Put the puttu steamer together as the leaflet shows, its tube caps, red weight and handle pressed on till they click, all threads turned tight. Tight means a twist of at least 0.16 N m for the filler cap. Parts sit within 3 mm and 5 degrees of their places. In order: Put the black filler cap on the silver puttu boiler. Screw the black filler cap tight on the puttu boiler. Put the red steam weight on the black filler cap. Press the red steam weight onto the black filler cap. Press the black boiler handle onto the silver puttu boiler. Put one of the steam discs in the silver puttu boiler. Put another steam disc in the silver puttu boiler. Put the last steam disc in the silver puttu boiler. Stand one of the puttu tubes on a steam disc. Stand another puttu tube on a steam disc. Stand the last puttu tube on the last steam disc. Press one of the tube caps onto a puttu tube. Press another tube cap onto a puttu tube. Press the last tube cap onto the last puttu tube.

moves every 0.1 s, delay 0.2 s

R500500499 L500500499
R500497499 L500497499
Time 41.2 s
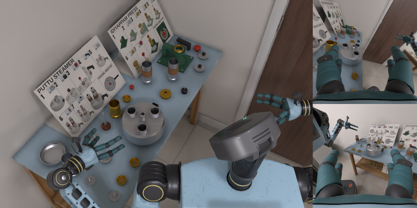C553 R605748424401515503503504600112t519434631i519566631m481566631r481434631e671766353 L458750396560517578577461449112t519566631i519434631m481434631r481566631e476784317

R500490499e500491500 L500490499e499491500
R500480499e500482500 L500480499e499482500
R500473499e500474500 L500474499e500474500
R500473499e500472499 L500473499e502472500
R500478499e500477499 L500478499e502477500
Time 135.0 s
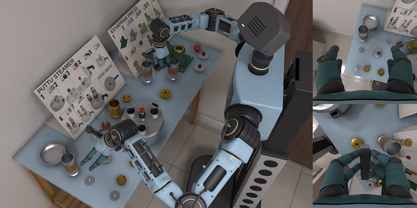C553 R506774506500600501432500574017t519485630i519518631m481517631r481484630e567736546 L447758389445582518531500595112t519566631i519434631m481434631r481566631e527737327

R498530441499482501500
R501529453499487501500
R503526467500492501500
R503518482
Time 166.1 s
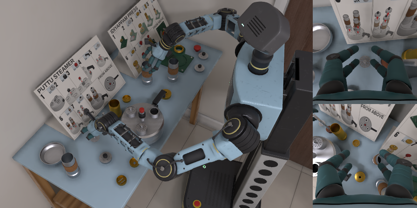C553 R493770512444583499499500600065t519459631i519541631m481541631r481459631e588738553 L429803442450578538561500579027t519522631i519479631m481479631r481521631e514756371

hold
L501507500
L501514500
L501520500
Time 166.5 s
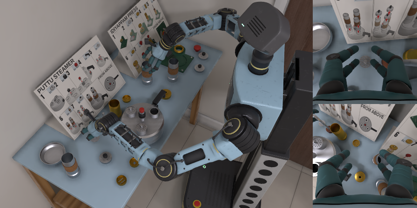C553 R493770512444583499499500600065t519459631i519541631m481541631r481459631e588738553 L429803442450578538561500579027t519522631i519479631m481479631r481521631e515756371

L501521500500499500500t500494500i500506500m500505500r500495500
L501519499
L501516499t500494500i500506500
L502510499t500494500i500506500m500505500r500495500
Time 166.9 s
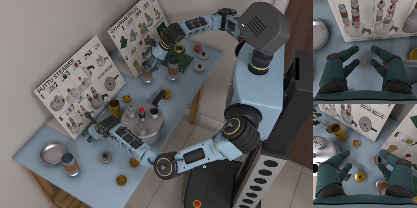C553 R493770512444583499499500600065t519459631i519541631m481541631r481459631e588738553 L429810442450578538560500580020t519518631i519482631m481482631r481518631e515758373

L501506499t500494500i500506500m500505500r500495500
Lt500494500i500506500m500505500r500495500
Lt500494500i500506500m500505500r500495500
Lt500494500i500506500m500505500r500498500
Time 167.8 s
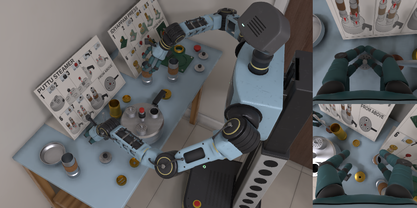C553 R493770512444583499499500600065t519459631i519541631m481541631r481459631e588738553 L429813442450578538560500580000t519506631i519494631m481489631r481512631e516758374

Li500502499
Li500502499
Li500502499
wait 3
Li500503499
L501499499
hold
hold
L501491499
L501481499
L501465499
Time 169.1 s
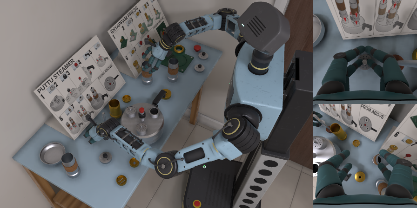C553 R493770512444583499499500600065t519459631i519541631m481541631r481459631e588738553 L429813442450578538560500580000t519507630i519493630m481488631r481512631e516758374

L501451499e492488488
L501439499e489484487
L503433500500501500500e488481488
L514434503500502500500
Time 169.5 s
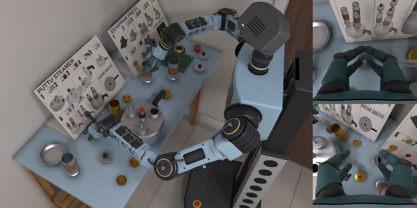C553 R493770512444583499499500600065t519459631i519541631m481541631r481459631e588738553 L429802442449578538560500580000t519507630i519493630m481488631r481512631e514756370

L527438508500504500500
L541446511500507500500
L551452515500509500500
L557458516500510499500
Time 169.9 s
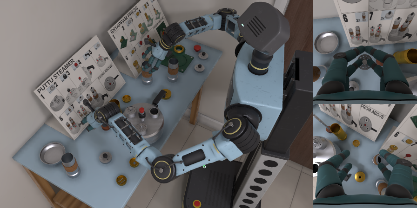C553 R493770512444583499499500600065t519459631i519541631m481541631r481459631e588738553 L433782443450577539562500579000t519507630i519493630m481488631r481512631e512752365

L560462518500511499500
L563467518500512499500e501498492
L565470519500513499500e500498495
L567475519500513499500e500499497
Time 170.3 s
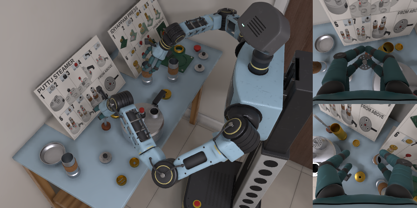C553 R493770512444583499499500600065t519459631i519541631m481541631r481459631e588738553 L450769448454577544570500572000t519507630i519493630m481488631r481512631e513752362

L568481520500513499500
L569489521500513499500
L569499521500513499500
L566513520500512499500
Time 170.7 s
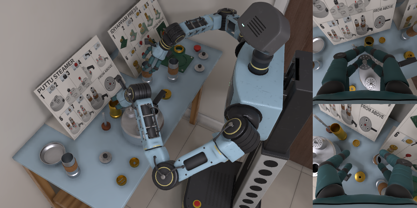C553 R493770512444583499499500600065t519459631i519541631m481541631r481459631e588738553 L471762454460577549578501562000t519507630i519493630m481488631r481512631e513752361

L561527518500512499500
L551540515500511499500
L540547511500509500500e518518493
L527545507500507500500
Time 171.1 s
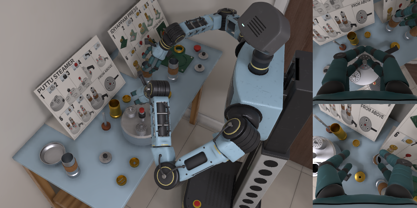C553 R493770512444583499499500600065t519459631i519541631m481541631r481459631e588738553 L490766460467578554586501552000t519507630i519493630m481488631r481512631e517757362

L517538503
L510525501
L505513500
hold
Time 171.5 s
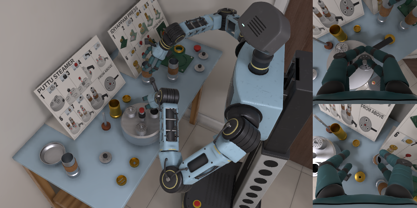C553 R493770512444583499499500600065t519459631i519541631m481541631r481459631e588738553 L499780463471578556589501546000t519507630i519493630m481488631r481512631e522762359

hold
hold
hold
L501505499
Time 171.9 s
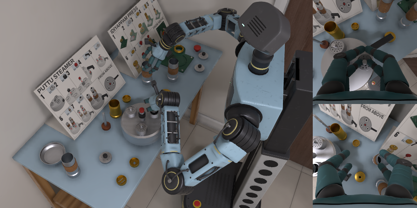C553 R493770512444583499499500600065t519459631i519541631m481541631r481459631e588738553 L500782463471578556589500545000t519507630i519493630m481488631r481512631e522762359

L501510498
L501514498
L501513498
L501509499
hold
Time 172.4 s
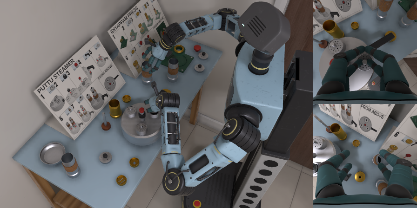C553 R493770512444583499499500600065t519459631i519541631m481541631r481459631e588738553 L500785463471578556589500545000t519507630i519493630m481488631r481512631e523763358

L501502499
hold
hold
hold
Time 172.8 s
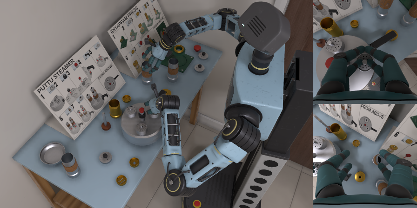C553 R493770512444583499499500600065t519459631i519541631m481541631r481459631e588738553 L500787463471578556589500545000t519507630i519493630m481488631r481512631e524763358

hold
L501499499t500502500i500499500m500502499r500498499
Lt500508501i500493501m500497500r500503500
Lt500511501i500488501m500494500r500506500
Lt500510501m500493500r500507500
Lm500495500r500505500
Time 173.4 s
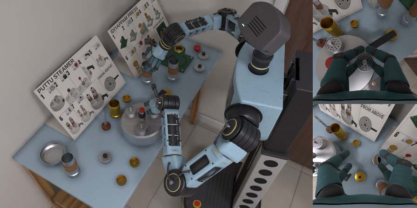C553 R493770512444583499499500600065t519459631i519541631m481541631r481459631e588738553 L500787462471578556589500545009t519513631i519488631m481485631r481514631e524763358

hold
hold
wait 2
R500501506500503501500 L502491497
R500503513500506501500 L503482493500499500500
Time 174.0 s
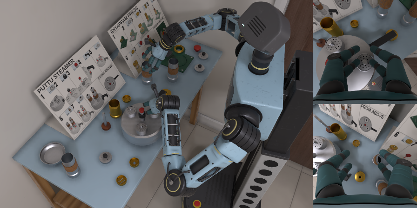C553 R493770512444583499499500600065t519459631i519541631m481541631r481459631e588738553 L500787462471578556589500545022t519519631i519481631m481481631r481519631e524763358

R500508521500511502500 L504477479500496500500
R500512526501514503500 L504476463500492499500t500506500i500494500m500495500r500505500
R499515530501517503500 L497480448499489499500t500518500i500482500m500483500r500517500e507485459
R499516530501517503500 L489485440499486499500t500521500i500479500m500479500r500521500e510480452
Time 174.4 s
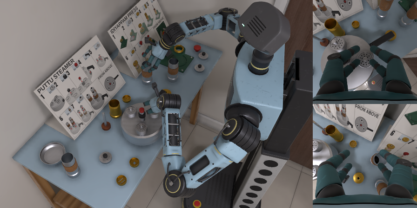C553 R493772518442582504508501600065t519459631i519541631m481541631r481459631e590738554 L500781458470578555588500548024t519520631i519480631m481480631r481520631e524762355

R499513528501514502500 L479490438499484499500
R499510525501510502500 L472493438499483499500
R500505518 L467497440498482499500
L463500441498482499500i500498500
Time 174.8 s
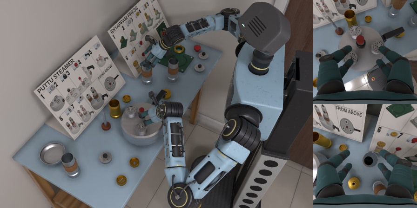C553 R492777527442580514523500597065t519459631i519541631m481541631r481459631e593738554 L495777439463578550579499561063t519540631i519461631m481461631r481539631e527755340

L459503443498482499500
L456505445498481499500
L454508448499481499500e509479480
L452510451499482499500
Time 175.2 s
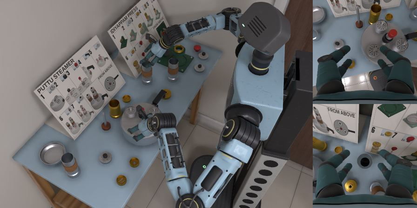C553 R492777530441580515525500597065t519459631i519541631m481541631r481459631e593738554 L482778422455580540566499575065t519541631i519459631m481459631r481541631e532748329

L450514455499482499500
L449518459498483499500
L449522465498485499500
L452524471499487499500
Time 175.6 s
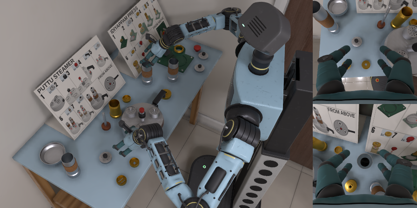C553 R492777530441580515526500597065t519459631i519541631m481541631r481459631e593738554 L466782407450581531551499586066t519541631i519459631m481459631r481541631e534744325

L460522479499490500500
L469518487
L481512493499496501500
hold
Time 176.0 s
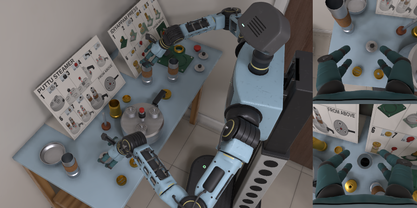C553 R492778529441580515526500597065t519459631i519541631m481541631r481459631e593738554 L452789400448582524540499592066t519541631i519459631m481459631r481541631e531747329

hold
hold
hold
R501509499
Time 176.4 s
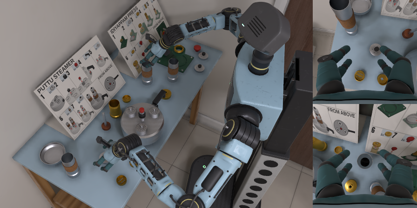C553 R492777529441580515526500597065t519459631i519541631m481541631r481459631e593738554 L450790399447582522538500592066t519541631i519459631m481459631r481541631e531748330

R501520499
R501534499
R501542500
R501544500500500499500e500512495
R502542500t500505500i500496500m500495500r500505500
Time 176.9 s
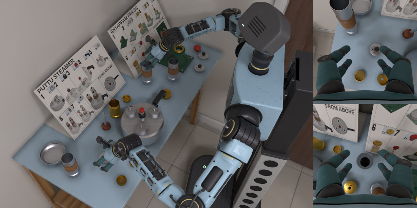C553 R492784529442580515526500597065t519459631i519541631m481541631r481459631e594741553 L450790399447582522538500592066t519541631i519459631m481459631r481541631e531748330

R502533499
R502525499t500505500i500496500r500505500
R502515500t500505500i500495500m500495500r500505500
Rt500505500i500495500m500495500r500505500
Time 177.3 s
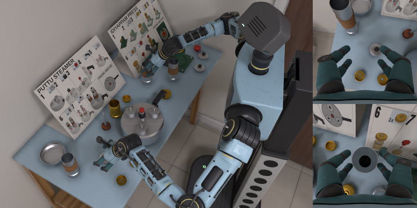C553 R492797529442580515526500597059t519463631i519538631m481537631r481463631e594744552 L450790399447582522538500592066t519541631i519459631m481459631r481541631e531748330

Rt500505500i500495500m500495500r500505500
Rt500505500i500495500m500495500r500505500
Rt500505500i500495500m500495500r500505500
Rt500499500i500494500m500495500r500505500
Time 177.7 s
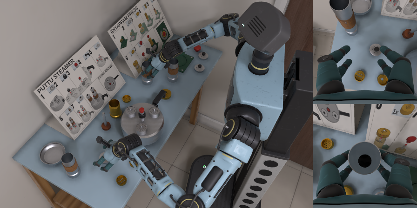C553 R493799529442580515526500597048t519469631i519533631m481532631r481468631e594745552 L450790399447582522538500592066t519541631i519459631m481459631r481541631e531748330

Ri500499500m500499500r500505500
Rt500504499i500494499m500495499r500505499
Rt500511498i500485497m500486497r500514497
Rt500516496i500477493m500477493r500523493
Rt500516496i500475492m500476492r500524492
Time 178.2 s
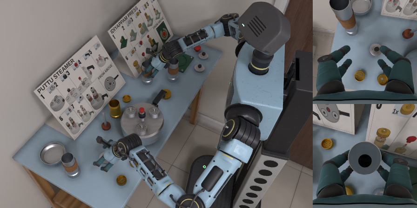C553 R493799529442580515526500597044t519470631i519531632m481530631r481471631e594745552 L450790399447582522538500592066t519541631i519459631m481459631r481541631e531748330

hold
R500498499i500477493m500477493r500523493
R500492497
R499483493
